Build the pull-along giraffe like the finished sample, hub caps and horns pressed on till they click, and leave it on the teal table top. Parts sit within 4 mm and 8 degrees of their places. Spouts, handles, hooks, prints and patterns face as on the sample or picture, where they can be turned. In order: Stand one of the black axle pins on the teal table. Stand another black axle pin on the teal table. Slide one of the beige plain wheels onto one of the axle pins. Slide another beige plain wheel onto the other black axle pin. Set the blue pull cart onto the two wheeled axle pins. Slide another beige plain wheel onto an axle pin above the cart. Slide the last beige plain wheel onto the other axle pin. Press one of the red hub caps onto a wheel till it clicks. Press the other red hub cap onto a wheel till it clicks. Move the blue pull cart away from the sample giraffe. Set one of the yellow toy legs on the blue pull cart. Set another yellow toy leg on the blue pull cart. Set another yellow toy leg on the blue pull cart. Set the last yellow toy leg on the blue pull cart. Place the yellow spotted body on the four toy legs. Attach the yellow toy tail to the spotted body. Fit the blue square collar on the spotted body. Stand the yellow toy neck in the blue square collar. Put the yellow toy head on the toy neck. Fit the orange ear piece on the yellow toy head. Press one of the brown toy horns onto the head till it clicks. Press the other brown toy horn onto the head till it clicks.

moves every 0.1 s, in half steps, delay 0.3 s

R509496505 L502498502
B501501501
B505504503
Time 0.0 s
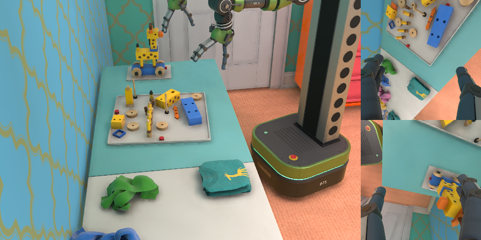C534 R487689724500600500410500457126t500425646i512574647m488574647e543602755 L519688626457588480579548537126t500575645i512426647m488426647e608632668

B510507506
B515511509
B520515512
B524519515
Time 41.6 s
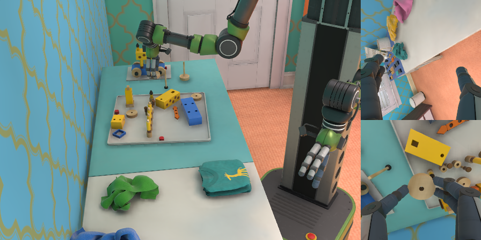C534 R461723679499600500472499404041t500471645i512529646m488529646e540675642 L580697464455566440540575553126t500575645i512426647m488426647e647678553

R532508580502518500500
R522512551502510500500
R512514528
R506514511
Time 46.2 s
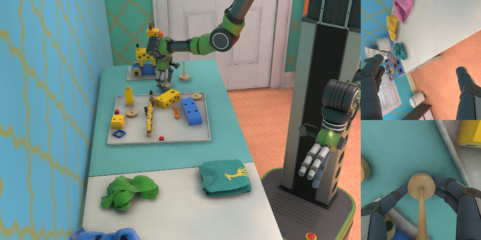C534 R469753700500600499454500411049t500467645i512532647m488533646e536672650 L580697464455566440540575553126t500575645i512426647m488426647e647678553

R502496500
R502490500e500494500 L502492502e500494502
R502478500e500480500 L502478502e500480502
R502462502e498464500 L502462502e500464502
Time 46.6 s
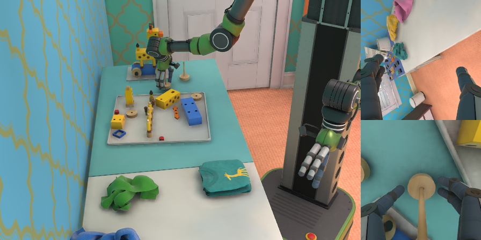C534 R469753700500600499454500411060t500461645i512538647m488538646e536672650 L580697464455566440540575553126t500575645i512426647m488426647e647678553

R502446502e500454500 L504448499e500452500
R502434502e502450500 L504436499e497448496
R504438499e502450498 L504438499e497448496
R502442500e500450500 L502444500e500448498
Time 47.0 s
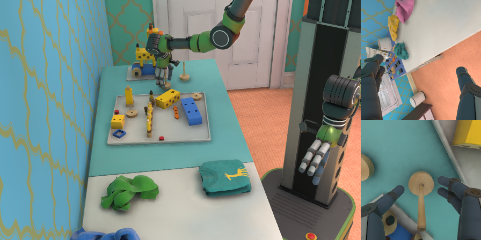C534 R469747700500600499454500411060t500461645i512538647m488538646e536667650 L580692464455566440540575553126t500575645i512426647m488426647e647673553

R502448500e498448500 L502448500e500450500
R502448500e498448500 L502448500e500448500
R502446500e498448500 L502446502e500448500
R502448502e498448500 L502448502e500448502
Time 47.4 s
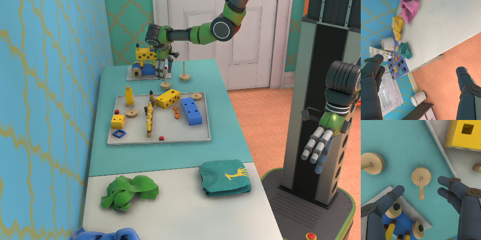C534 R469737700500600499454500411060t500461645i512538647m488538646e536658650 L580682464455566440540575553126t500575645i512426647m488426647e646664552

R502448502e498448500 L504450501e500448502
R502448502e498448500 L504450499e500448502
R502446500e498448500 L504448499e500448500
R502452500e498448500 L502452500e500448502
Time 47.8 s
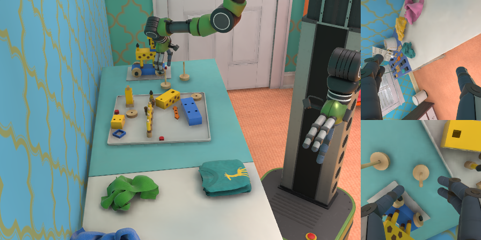C534 R469727700500600499454500411060t500461645i512538647m488538646e536649650 L580672464455566440540575553126t500575645i512426647m488426647e646655552

R502464500e496452501 L502464500e503454504
hold
hold
hold
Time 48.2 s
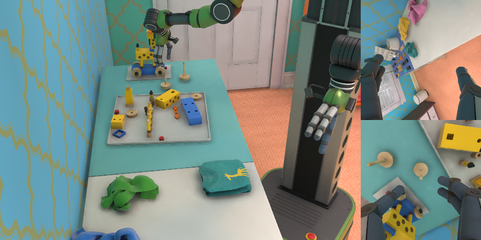C534 R469719700500600499454500411060t500461645i512538647m488538646e536640650 L580664464455566440540575553126t500575645i512426647m488426647e647646552

hold
hold
R510492484500502500500t500492500i500508500m500508500
R517490465500506500500t500483500i500517500m500517500
R525490438502516502500t500477501i500524500m500523500
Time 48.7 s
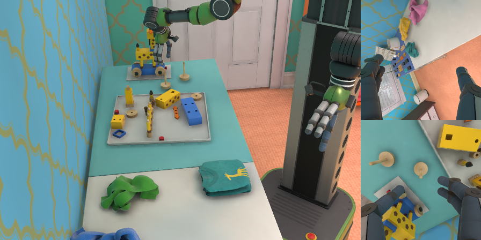C534 R469719700500600499454500411060t500461645i512538647m488538646e536639650 L580664464455566440540575553126t500575645i512426647m488426647e647644553

R532494416505528505500t500479501i500520500m500521500
R539500397505538505500t500487500i500513500
R544506388503542508500i500506499
R546510386501544506500
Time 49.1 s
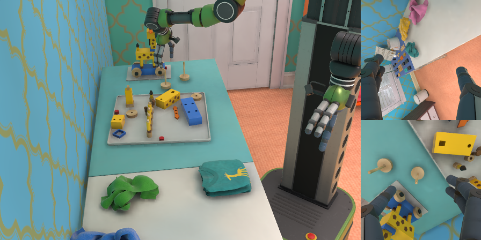C534 R472718691499600501446500416105t500438646i512561647m488560647e541641645 L580664464455566440540575553126t500575645i512426647m488426647e647644553

R545514384501544506500
R546518386499544506500
R546524386497544509500
R546530388495546509500
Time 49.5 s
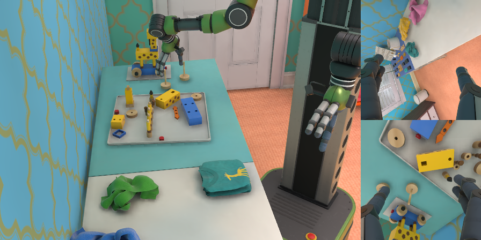C534 R479720672495600504427499432116t500433646i512566646m488566647e551644639 L580664464455566440540575553126t500575645i512426647m488426647e647644553

R542534391493544507500
R540542399492542501500
R533548410491538497500
R526554429492534487500 L502498502
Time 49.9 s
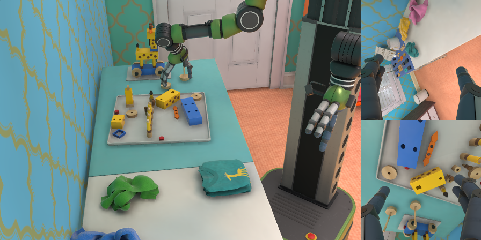C534 R487725652491600505411495454117t500433646i512567646m488566647e559646635 L580664464455566440540575553126t500575645i512426647m488426647e647644553

R517558449493528481500
R508556471495518481500
R504548485496508484500
R503530495
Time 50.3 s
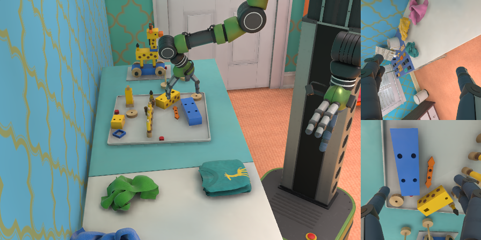C534 R492735637500600502403500476117t500433646i512567646m488566647e556645634 L580664464455566440540575553126t500575645i512426647m488426647e647644553

R504514499499500496500
hold
R502498502500500500500
hold
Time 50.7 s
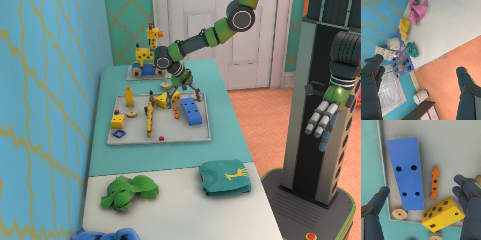C534 R492741636505600501403505478117t500433646i512567646m488566647e548644634 L580664464455566440540575553126t500575645i512426647m488426647e647644553

R500500502
R500512500
R500528502
R500540502
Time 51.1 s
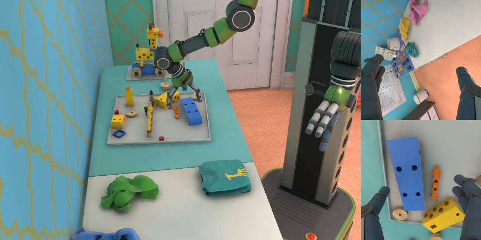C534 R492741636505600501403505478117t500433646i512567646m488566647e548644634 L580664464455566440540575553126t500575645i512426647m488426647e647644553

R502546502t500503500i500495501m500497500
R502538500t500504500m500496500
R502526500t500504500i500495500m500496500
R502512500t500504500i500496500m500496500
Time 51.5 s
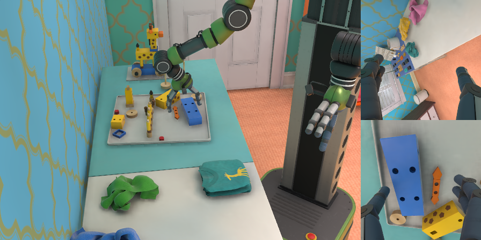C534 R492747637505600501403505478115t500433646i512566647m488565647e543642634 L580664464455566440540575553126t500575645i512426647m488426647e647644553

Rt500499500i500496500m500496500
Ri500496500m500496500
Ri500496500m500496500
Ri500496500m500496500
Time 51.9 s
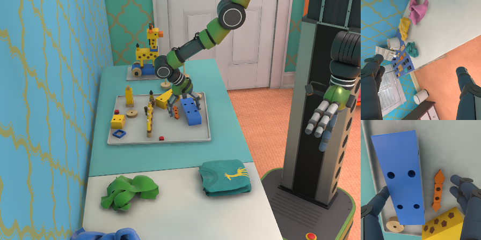C534 R492750636505600501403505478106t500436646i512559647m488559647e540641634 L580664464455566440540575553126t500575645i512426647m488426647e647644553

Ri500496500m500496500
Ri500496500m500496500
Ri500496500m500496500
Ri500496500m500496500
Ri500496500m500496500
Ri500495500m500496500
Ri500495500m500496500
Ri500495500m500496500
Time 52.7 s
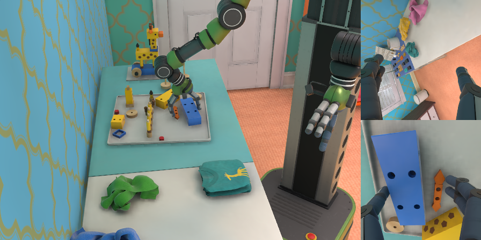C534 R492750636505600501403505478099t500435646i512551647m488551647e540641634 L580664464455566440540575553126t500575645i512426647m488426647e647644553

Ri500495500m500495500
Ri500495500m500495500
Ri500495500m500495500
Ri500495500m500495500
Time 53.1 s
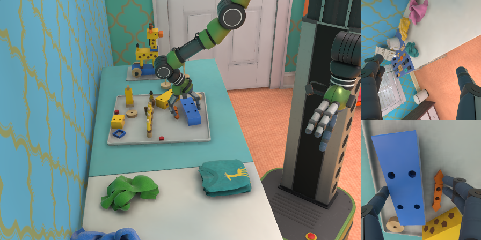C534 R492750636505600501403505478094t500435646i512545647m488547647e540641634 L580664464455566440540575553126t500575645i512426647m488426647e647644553

Ri500495500m500495500
Ri500495500m500495500
Ri500495500m500495500
Ri500495500m500495500
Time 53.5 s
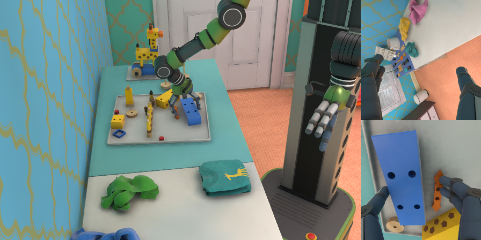C534 R492750636505600501403505478088t500435646i512540647m488541647e540641634 L580664464455566440540575553126t500575645i512426647m488426647e647644553

Ri500495500m500495500
Ri500495500m500495500
Ri500495500m500495500
Ri500495500m500495500
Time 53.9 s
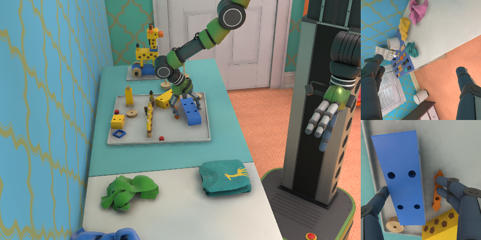C534 R492750636505600501403505478083t500435646i512534647m488535647e540641634 L580664464455566440540575553126t500575645i512426647m488426647e647644553

Ri500495500m500494500
Ri500495500m500494500
Ri500495500m500494500
Ri500495500m500494500
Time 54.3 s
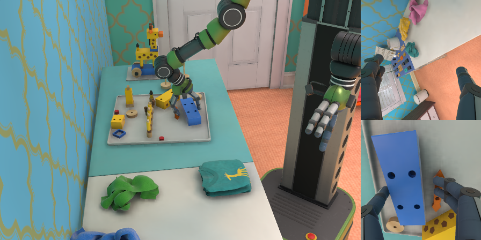C534 R492750636505600501403505478077t500435646i512528647m488530647e540641634 L580664464455566440540575553126t500575645i512426647m488426647e647644553

Ri500495500m500494500
Ri500495500m500494500
Ri500494500m500494500
Ri500494500m500494500
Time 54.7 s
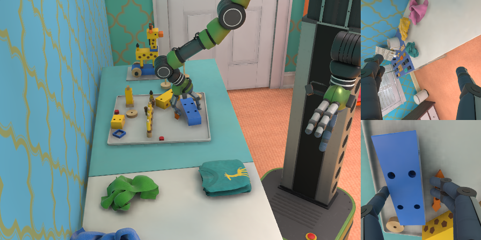C534 R492750636505600501403505478071t500435646i512522647m488522647e540641634 L580664464455566440540575553126t500575645i512426647m488426647e647644553

Ri500494500m500494500
Ri500494500m500494500
Ri500494500m500494500
Ri500494500m500494500
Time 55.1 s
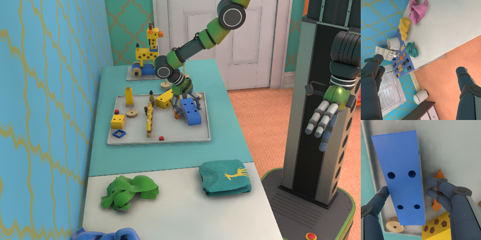C534 R492750636505600501403505478064t500435646i512516647m488515647e540641634 L580664464455566440540575553126t500575645i512426647m488426647e647644553

Ri500494500m500494500
Ri500494500m500499500
Rt500506501i500496498m500496498
Rt500515502i500492495m500491495
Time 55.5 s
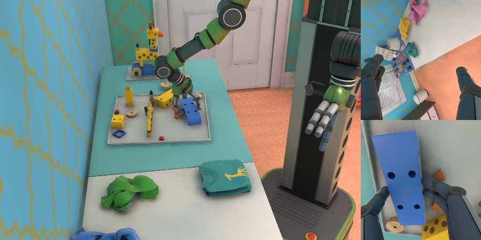C534 R492750636505600501403505478057t500435646i512509647m488509647e540641634 L580664464455566440540575553126t500575645i512426647m488426647e647644553

Rt500524502i500487492m500485492
Rt500524502i500485492m500485492
Rt500524501i500483492m500483492
hold
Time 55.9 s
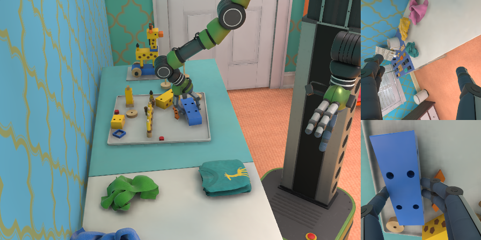C534 R492750636505600501403505478051t500439646i512507646m488507646e540641634 L580664464455566440540575553126t500575645i512426647m488426647e647644553

R500496502
R502482502m500482491
R502464502500500502500
R503440504498506510500
R503420508497512519500
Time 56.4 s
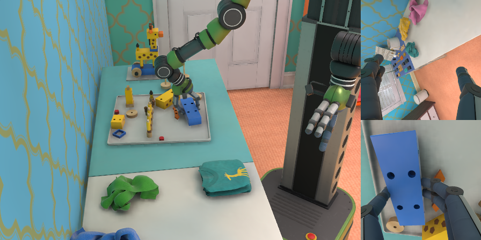C534 R492750636505600501403505478050t500440646i512507647m488507647e540642634 L580664464455566440540575553126t500575645i512426647m488426647e647644553

R506408513496520527500
R505404518495524533500
R503406522495526537500
R502408526497526537500
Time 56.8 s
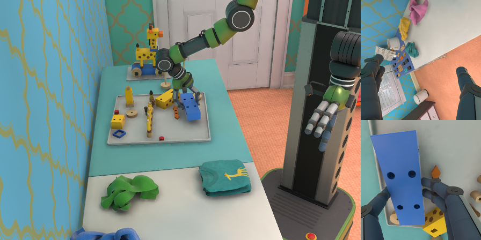C534 R492740637498600500402498482050t500440646i512508647m488507647e556645634 L580664464455566440540575553126t500575645i512426647m488426647e647644553

R500412530500526538500
R499414535500526538500
R498418541502526538500
R499420545504526538500
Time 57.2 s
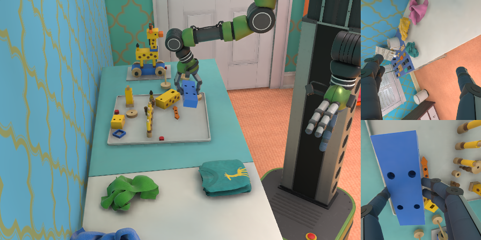C534 R492724641477597500403477497050t500440646i512507647m488507647e574646634 L580664464455566440540575553126t500575645i512426647m488426647e647644553

R497422549506526538500
R497424551506526538500
R496428553508526537500
R494430557510526537500
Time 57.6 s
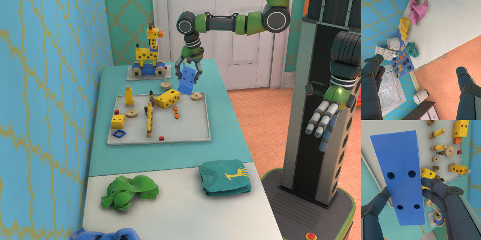C534 R491710648455589506412455512050t500440646i512507647m488507647e586645631 L580664464455566440540575553126t500575645i512426647m488426647e647644553

R495434559512526537500
R495436563514526536500
R493438564514526536500
R494440566516528536500
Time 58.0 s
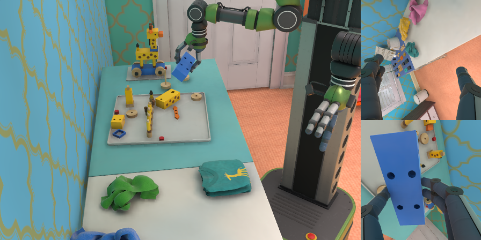C534 R489697658438577518427436522050t500440646i512507647m488507647e594643627 L580664464455566440540575553126t500575645i512426647m488426647e647644553

R492444568517528534500
R492446570519528534500
R493448572519526534500
R491450574519526532500
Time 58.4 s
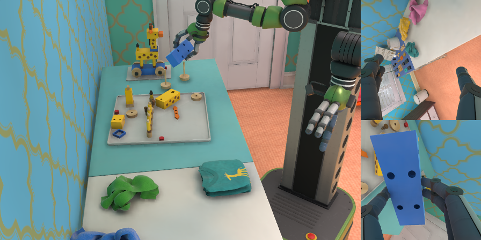C534 R488686669428560535446420526050t500440646i512507647m488507647e599641622 L580664464455566440540575553126t500575645i512426647m488426647e647644553

R489452576521526531500
R489456576523526531500
R489458578525526531500
R489462578526526528500
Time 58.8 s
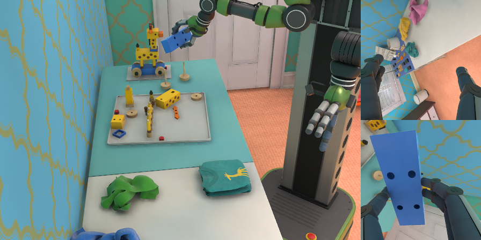C534 R486677682425540552467408523050t500440646i512507647m488507647e599641620 L580664464455566440540575553126t500575645i512426647m488426647e647644552

R488464581524526525500
R489468576521522521500
R490474566517516516500
R495484549509510509500
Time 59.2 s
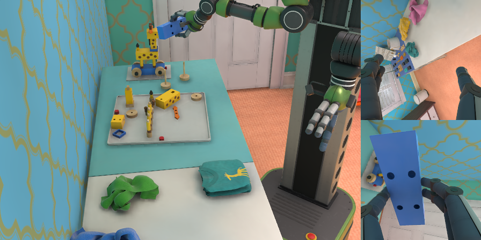C534 R483669696429518568487402512050t500439645i512507647m488507647e596642620 L580664464455566440540575553126t500575645i512426647m488426647e647644552

R497492533
R501496520
hold
hold
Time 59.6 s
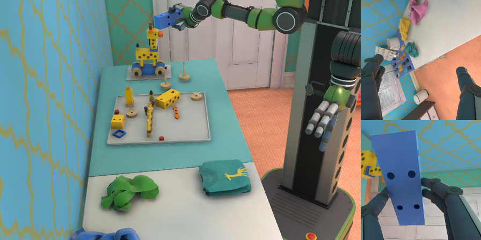C534 R482665707435505575497400504050t500439645i512507647m488507647e591643621 L580664464455566440540575553126t500575645i512426647m488426647e647644552

hold
hold
R500504502 L502504502
R502514502e500514500 L502514502e500514502
R502528502e500528500 L502528502e500530500
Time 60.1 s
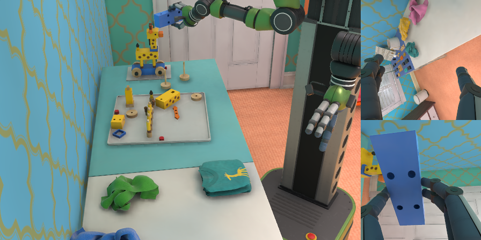C534 R482665709435505576497400504050t500439645i512507647m488507647e590643621 L580664464455566440540575553126t500575645i512426647m488426647e647644552

R502540502e502544500 L502540502e500544500
R502550502e500550500 L502550500e500550502
R502560500e500552500 L502560500e503552504
R502558500e500552500 L502560502e503552504
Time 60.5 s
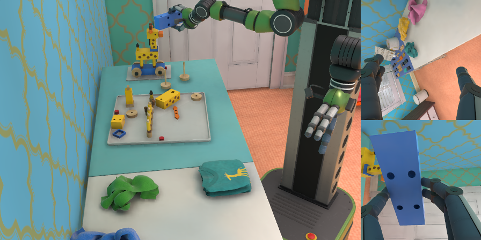C534 R481670709435506576496400504050t500439645i512507647m488507647e590647621 L580668464455566440540575553126t500575645i512426647m488426647e647648553

R502552502e500552500 L502554502e502552502
R502548502e500552500 L502550502e500552500
R502550502e500552500 L502550502e500552500
R502550502e500552500 L502550502e500552500
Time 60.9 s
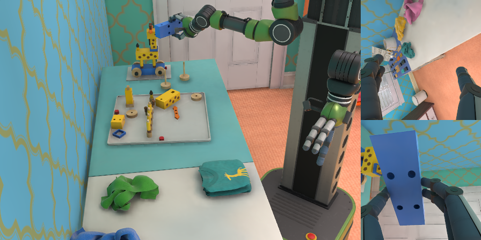C534 R481681709435505576497400504050t500439645i512507647m488507647e590656621 L580680464455566440540575553126t500575645i512426647m488426647e647657553

R502552502e500552500 L502552502e500552500
R502548502e500552500 L502550500e500552500
R502550500e500552500 L502550500e500552500
R502550500t500522501i500484492e500552500 L502550500e500552500
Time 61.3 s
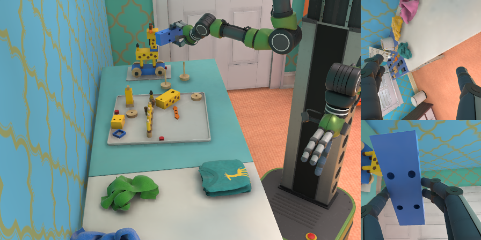C534 R481689709435505576497400504050t500439645i512507647m488507647e590665621 L580688464455566440540575553126t500575645i512426647m488426647e647667553

R502550500e500552500 L502550502e500552500
R502550502e500552500 L502550502e500552500
R502550502e500552500 L502550502e500552502
R502550502e500552500 L500550502e500552500
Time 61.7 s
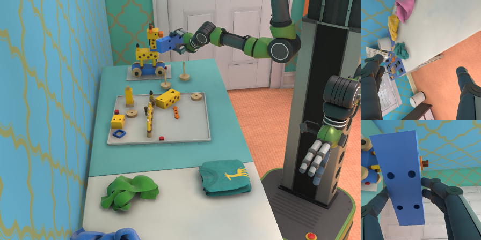C534 R481698709435505576497400504050t500439645i512507647m488507647e590674621 L580697464455566440540575553126t500575645i512426647m488426647e647676553

R500548502e500552500 L500548502e500552500
R500548502e500552500 L502550502e500552500
R502548502e500552500 L502548500e500552500
R502542500e502552500 L502544500e500552498
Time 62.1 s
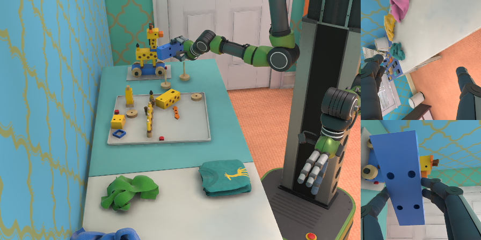C534 R482707709435506576497400504050t500439645i512507647m488507647e590684621 L580706464455566440540575553126t500575645i512426647m488426647e647685553

R502532500e502546500 L502532500e497546496
R502518500e500530500 L502520502e498530498
L502508502
R502502502
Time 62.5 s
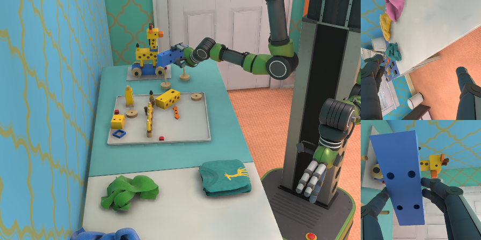C534 R481715709435506576496400504050t500439645i512507647m488507647e590692621 L580714464455566440540575553126t500575645i512426647m488426647e647694553

hold
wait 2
R502502500502500502500
R502506500505498503500
R502512500505498505500
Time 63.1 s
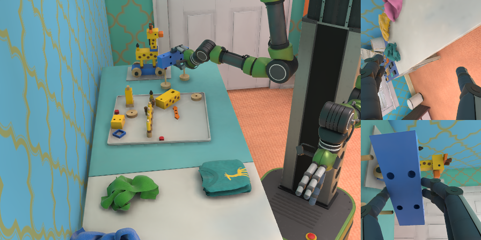C534 R482716709435506576497400504050t500439645i512507647m488507647e590694621 L580715464455566440540575553126t500575645i512426647m488426647e647695553

R502512500505498503500
R502512500
R502512500
R502510500
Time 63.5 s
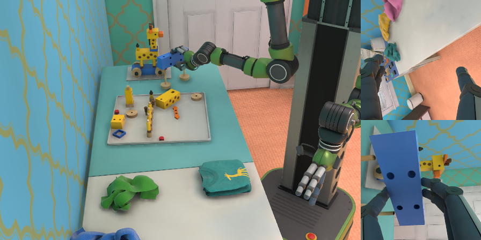C534 R481718708434502575499400502050t500439645i512507647m488507647e591694621 L580715464455566440540575553126t500575645i512426647m488426647e647695553

R502510502
R502510502
R502510502
R502510502
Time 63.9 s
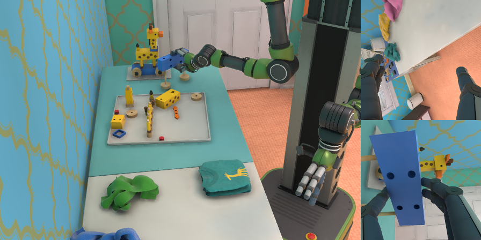C534 R482720708434502575499400501050t500439645i512507647m488507647e591694621 L580715464455566440540575553126t500575645i512426647m488426647e647695553

R502508500
hold
R502502500
hold
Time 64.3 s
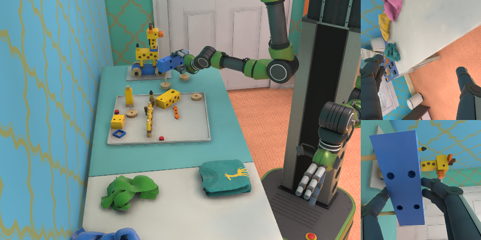C534 R482722708434502575499400501050t500439645i512507647m488507647e591694621 L580715464455566440540575553126t500575645i512426647m488426647e647695553

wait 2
R500510502
R500522502
R500534502
R502536502
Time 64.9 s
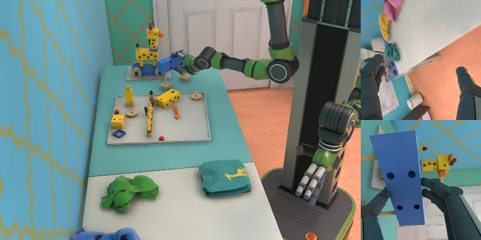C534 R482722708434502575498400501050t500439645i512507647m488507647e591694621 L580715464455566440540575553126t500575645i512426647m488426647e647695553

R502540502
R502540502
R502540500
R502540500
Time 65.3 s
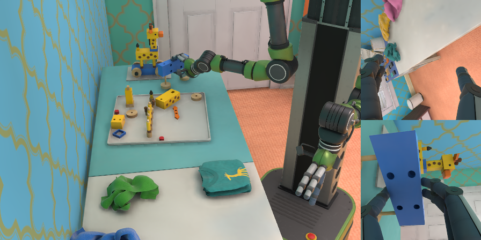C534 R481728708434502575499400501050t500439645i512507647m488507647e590694622 L580715464455566440540575553126t500575645i512426647m488426647e647695553

R502538500
R502536502
R502530502
R500520502
